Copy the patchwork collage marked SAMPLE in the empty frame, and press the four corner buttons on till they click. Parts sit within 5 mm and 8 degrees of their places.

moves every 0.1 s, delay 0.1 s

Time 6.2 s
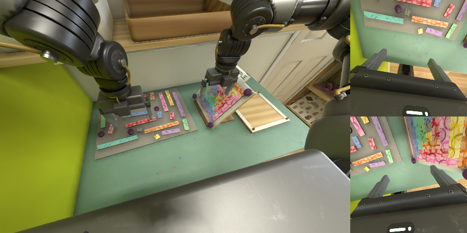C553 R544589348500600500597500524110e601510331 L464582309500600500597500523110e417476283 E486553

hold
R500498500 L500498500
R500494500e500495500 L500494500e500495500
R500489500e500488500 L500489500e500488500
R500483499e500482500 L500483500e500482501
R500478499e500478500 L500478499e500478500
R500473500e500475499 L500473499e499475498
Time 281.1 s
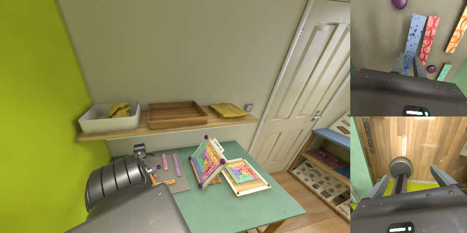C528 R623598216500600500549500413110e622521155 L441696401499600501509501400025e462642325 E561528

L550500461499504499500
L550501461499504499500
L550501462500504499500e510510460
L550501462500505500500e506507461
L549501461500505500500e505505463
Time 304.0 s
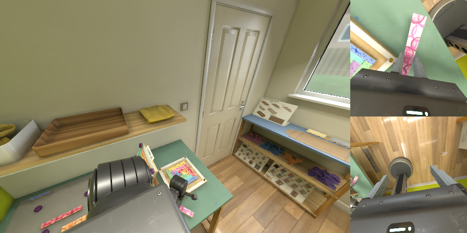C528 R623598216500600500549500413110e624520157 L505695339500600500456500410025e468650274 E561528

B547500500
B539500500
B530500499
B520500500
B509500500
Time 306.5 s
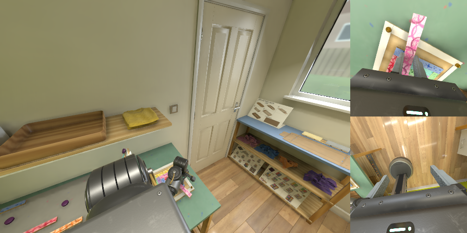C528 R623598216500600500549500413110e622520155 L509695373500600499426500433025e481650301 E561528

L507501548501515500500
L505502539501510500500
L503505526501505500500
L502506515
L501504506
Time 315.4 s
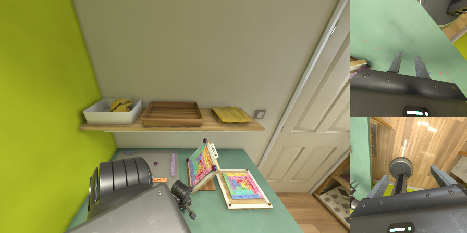C528 R623598216500600500549500413110e622521156 L507695330500600500411501455035e461649268 E561528

hold
L496500507500498500500
L491500517500495500500
L484500532500487500500
L479500544500479500500
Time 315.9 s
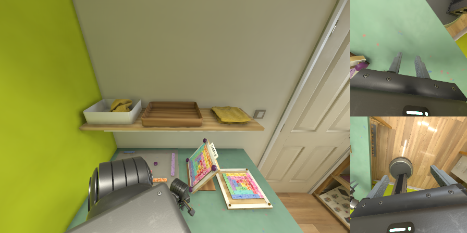C528 R623598216500600500549500413110e622520156 L506695333500600500412500453035e462649270 E561528

L471500551500473500500
L465500550500471500500
L457500546500470500500
L453499543500470501500
L452499541500470501500
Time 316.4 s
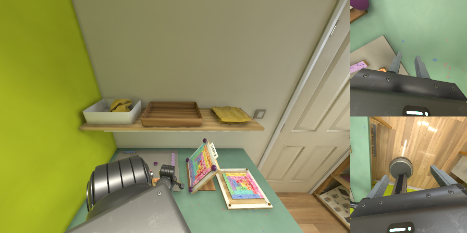C528 R623598216500600500549500413110e622520155 L491695356501600500440500420035e469651282 E561528

L452499542501470501500
L455500543501470500500
L457500543500471501500
L465501539500477501500
L470503533500484501500
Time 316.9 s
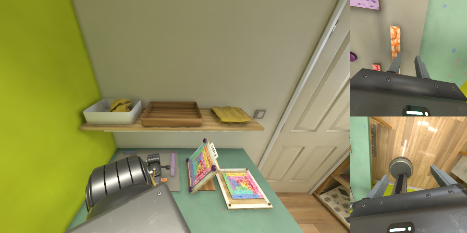C528 R623598216500600500549500413110e622520155 L466695379501600500491500400035e468650300 E561528

L481507522
L489508513
L496506505501500500500
hold
hold
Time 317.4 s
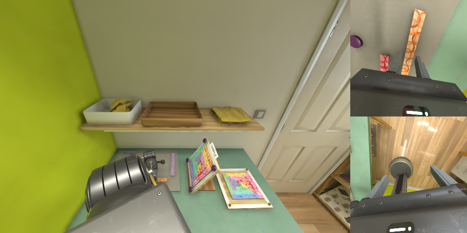C528 R623598216500600500549500413110e622520155 L459698387501600500501500400035e468648311 E561528

hold
hold
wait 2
L500504498
L500508497
L499512497
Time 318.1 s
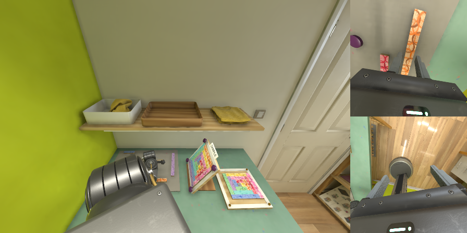C528 R623598216500600500549500413110e622520155 L459698387501600500501500400035e468648310 E561528

L499513499500499500500
L500513499
L501510500
L501506500
hold
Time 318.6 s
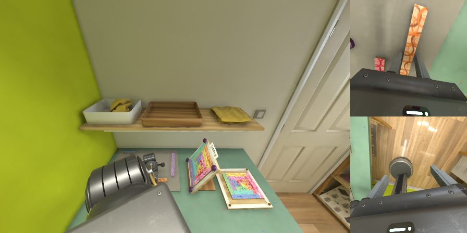C528 R623598216500600500549500413110e622520155 L459704386501600500502500400035e470648310 E561528

hold
L500499500500500500486
hold
hold
hold
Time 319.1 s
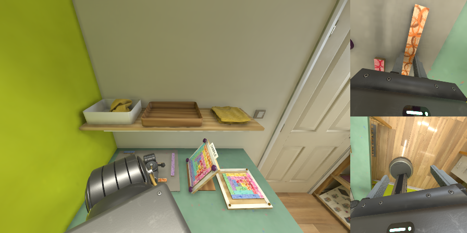C528 R623598216500600500549500413110e622520156 L459705386501600500502500400025e470648310 E561528

L500500500500500500493
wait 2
L500493499
L502486497
L508478490500502500500
L516476481500505500500
L524481469500508500500
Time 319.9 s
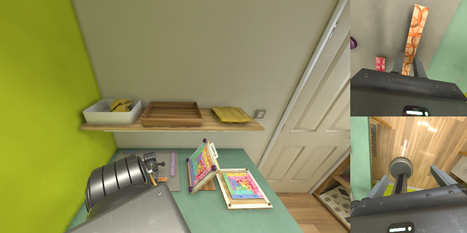C528 R623598216500600500549500413110e622520155 L460700385500600500501500400025e469649308 E561528

L532490461500510500500e496505465
L537497458499512500500
L540500459499513500500
L541501460499513500500
L542501461500513500500
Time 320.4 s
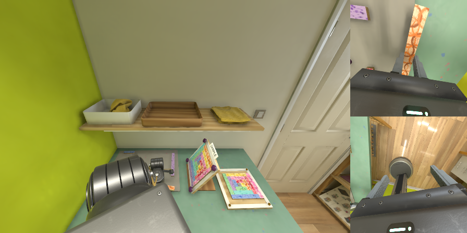C528 R623598216500600500549500413110e622521156 L476695367500600500484500401025e466651291 E561528

L543500461500513499500
L542500461500513499500
L540500459499512499500
L537500457499512500500
L532500456500512500500
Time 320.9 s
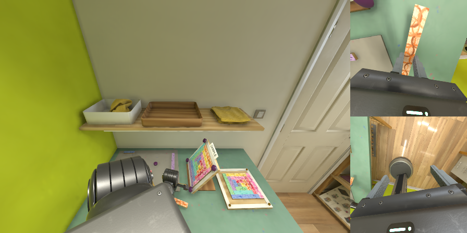C528 R623598216500600500549500413110e622521156 L496695347500600500463500407025e463650278 E561528

L526501456500512499500
L521501460499509499500
L517500466499506499500
L512500476
L507500484
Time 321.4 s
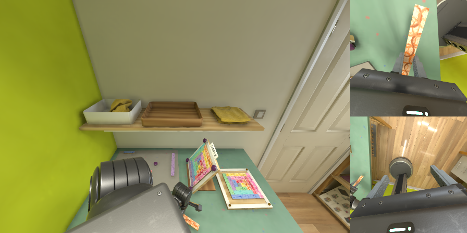C528 R623598216500600500549500413110e622521156 L509695327500600500448500415025e455648272 E561528

L503500492
hold
hold
hold
B503500497
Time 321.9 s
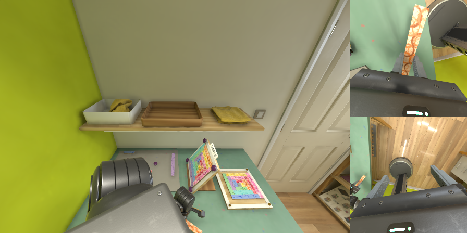C528 R623598216500600500549500413110e622521156 L511695322501600500447500415025e454648271 E561528

B512500489
B525500479
B539499471
R506503501 L505501501 B550499466
L505502502500500501500 B559499457
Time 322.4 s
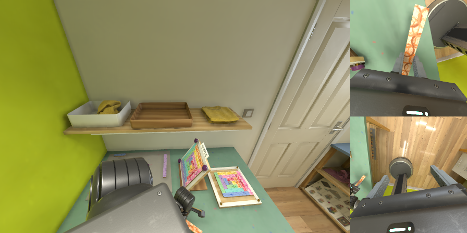C528 R623598216501600500549500413110e624521156 L512695323501600500447501415025e455648271 E561528

B565499452
R501500499 B566498447
B563498446
L500498498 B559499450
B552499457
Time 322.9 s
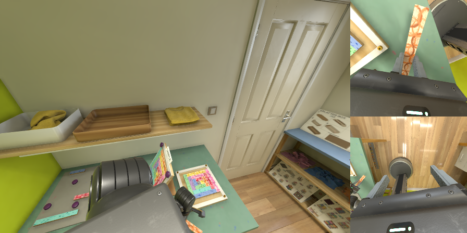C528 R623598215500600500549500413110e621521154 L511695322500600500447500415025e453648270 E561528

B542500464
L498500500 B528501474
R496498500 B514501487
L495499499
hold
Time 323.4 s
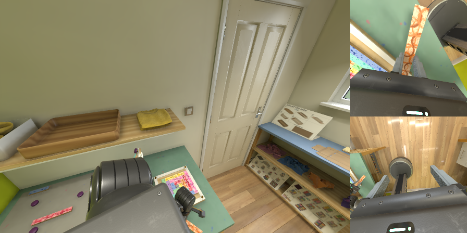C528 R622599215499600500549500413110e620520155 L510695322500600500447500415025e452648271 E561528

hold
L501500500
hold
hold
hold
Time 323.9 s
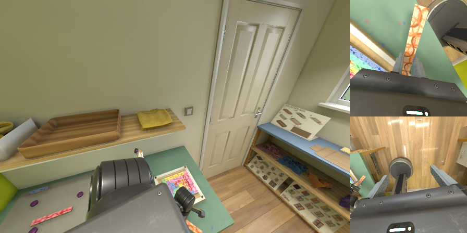C528 R623598216500600500549500413110e622521155 L511695322500600500447500415025e453648271 E561528

hold
R498499500
hold
L500500502 B500500500
L499500509500499500500
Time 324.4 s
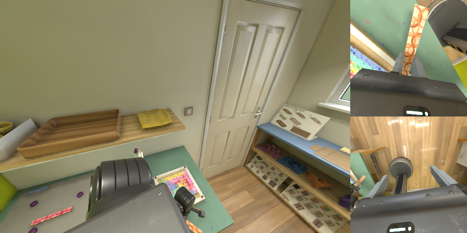C528 R623598216500600500549500413110e622521156 L511695323500600500447500415025e454648271 E561528

R500500499 L496499519500496500500
L493499535500489500500
L491499550500482500500
L489500562500476500500
L488500568501474501500
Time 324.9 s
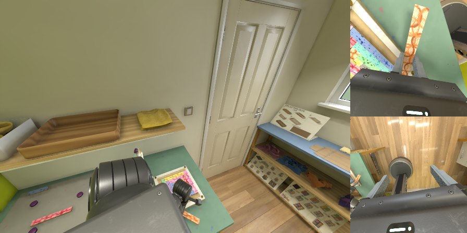C528 R623598216500600500549500413110e622521156 L509695335501600500459500409025e461650276 E561528

L487500571501473501500
L486499572501472501500
L486499571500472500500
L487499570501472500500
L488499564501475500500
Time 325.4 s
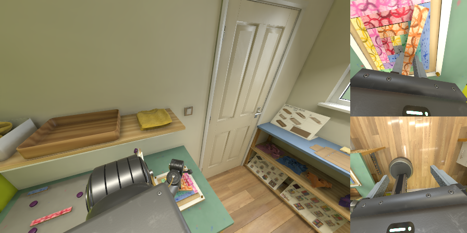C528 R623598215500600500549500413110e622521155 L503695369500600500504499400025e473650299 E561528

L489499557501478500500
R500500500 L491500547501484500500
L493502537501490500500
L495505524
L497506514
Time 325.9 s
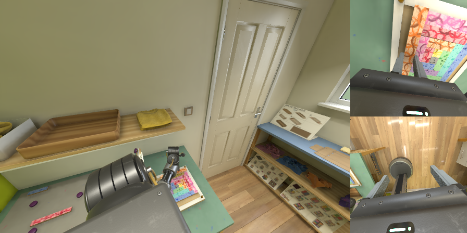C528 R623598215500600500549500413110e622521155 L498696396500600500537500407025e480645321 E561528

L499504506
L500501502500500500500
hold
hold
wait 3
L500502499
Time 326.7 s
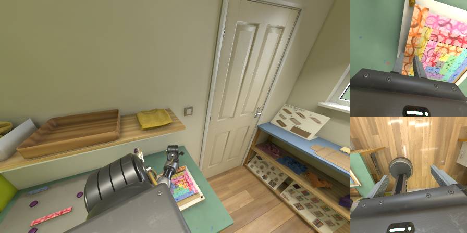C528 R623598215500600500549500413110e622521155 L497697399500600500537500407025e481643324 E561528

L499505499
L499508499
L500509500
L500507500
L500505500
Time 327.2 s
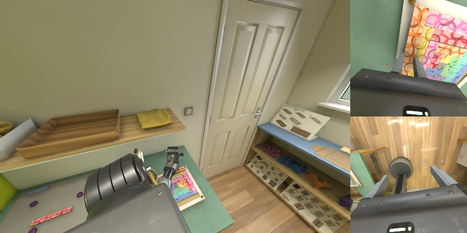C528 R623598216500600500549500413110e622521155 L497700399500600500537500407025e482643324 E561528

L500503499
hold
L500501498
hold
hold
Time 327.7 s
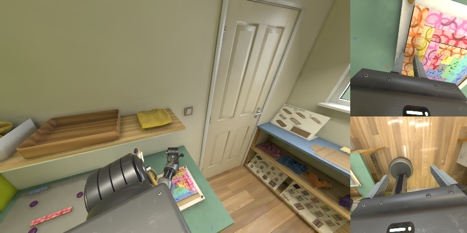C528 R623598216500600500549500413110e622521155 L497702399500600500537500407025e482643323 E561528

L500500500500500500510
L500500500500500500506
hold
hold
hold
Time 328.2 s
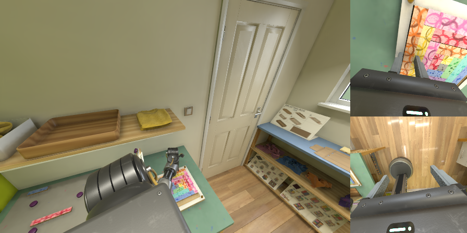C528 R623598215500600500549500413110e622521155 L497702399500600500537500407031e482643323 E561528

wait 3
L501493498
L501487494
L503483483500504500500
L505484469500509500504
L507489454500517500500
L509495444500523500500
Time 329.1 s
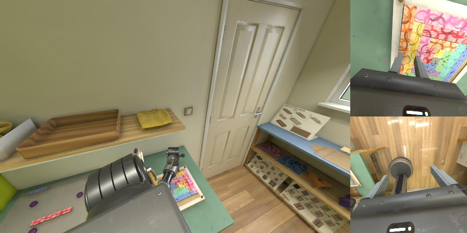C528 R623598215500600500549500413110e622521155 L498696392500600500532500405031e479646317 E561528

L510500438499526500500e483512451
L510501438499527501500e482508451
L510501438499528500500e482505451
L510501438500528500500e483503450
L510501438500528500500e482500452
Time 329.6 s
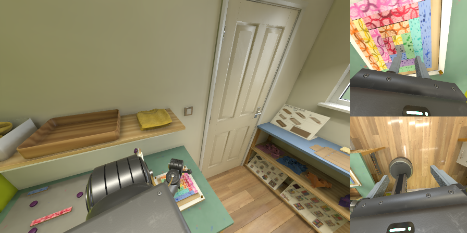C528 R623598216500600500549500413110e622521155 L503695364500600500490500401035e470651294 E561528

L509501439500527500500e480497456
L509500442499526500500
L508501447499522500500
L508501456499516500500
L506501464499510500500
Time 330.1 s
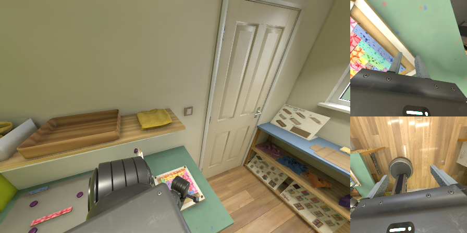C528 R623598216500600500549500413110e622521156 L507695335500600501448500415035e459649274 E561528

L505500475499505499500
L503500483
L501500491
L500500497500500500500
hold
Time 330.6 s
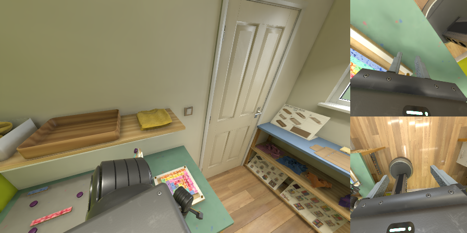C528 R623598216500600500549500413110e622521155 L509695323500600500440500420035e454648268 E561528

hold
hold
B498500503
B491500512
B481500526
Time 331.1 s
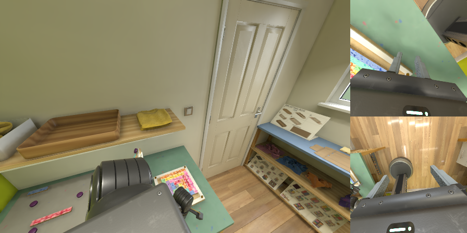C528 R623598215500600500549500413110e622521155 L509695322500600500440500420035e453647268 E561528

R497498500 B471499540
B463498553
R495498501 L496500500 B455497564
L497500500 B449497570
B444496575
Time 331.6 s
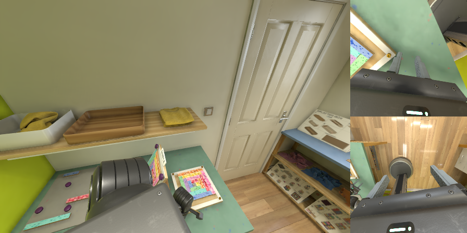C528 R623598216500600500549500413110e621521158 L509695322500600500440500420035e450647266 E561528

B441496579
R499499498 B442496579
B444496576
B447496573
B451497565
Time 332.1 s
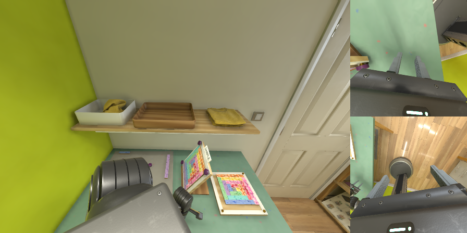C528 R623598216500600500549500413110e623521156 L509695322500600500440500420035e454647268 E561528

B458497555
B467498544
B476499532
R503501500 L503500500 B486499517
hold
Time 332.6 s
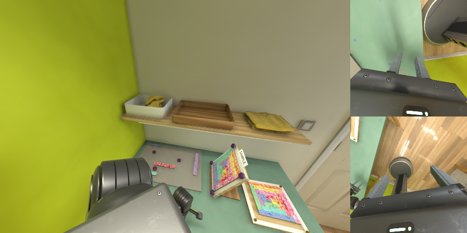C528 R623598216500600500549500413110e623521156 L509695323501600500440501420035e455647268 E561528

R503502499
hold
hold
L499500500
hold
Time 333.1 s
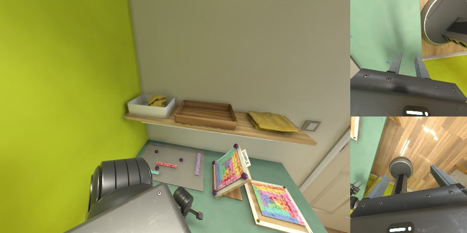C528 R623599215500600500549500413110e621521155 L509695322500600500440500420035e453647268 E561528

hold
hold
L499500506
L496500514
L491500527500498500500
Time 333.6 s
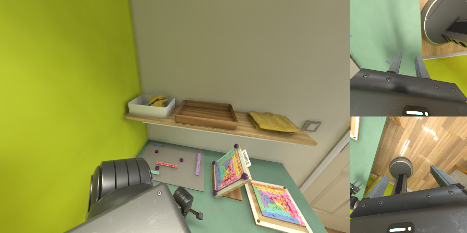C528 R623598216500600500549500413110e622521155 L509695323500600500440500420035e454648268 E561528

L487500538500496500500
L485499548500494500500
L482500553500494500500
L479500553500494500500
L474500552501493501500
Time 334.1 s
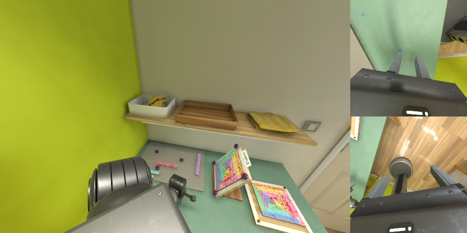C528 R623598216500600500549500413110e622521155 L503695342501600500445500416035e464650275 E561528

L469499549501493501500
L465499547501493501500
L463499543500493500500
L461499543500493500500
L460500541501493501500
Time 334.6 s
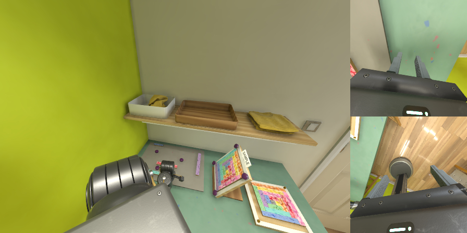C528 R623598215500600500549500413110e622521155 L490695364500600500454500411035e471651291 E561528

L459500540501494501500
L458500539501494501500
L457499539500493500500
L457499539500493500500
L458499538500493500500
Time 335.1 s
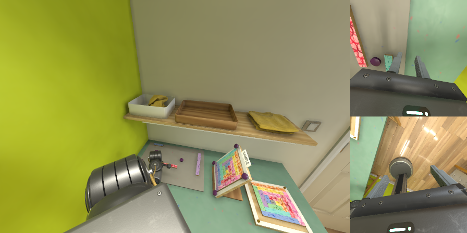C528 R623598216500600500549500413110e622521155 L468695386501600500466500406035e470649309 E561528

L459500536501494501500
L461500535501494501500
L466502529
L473504523
L483507514
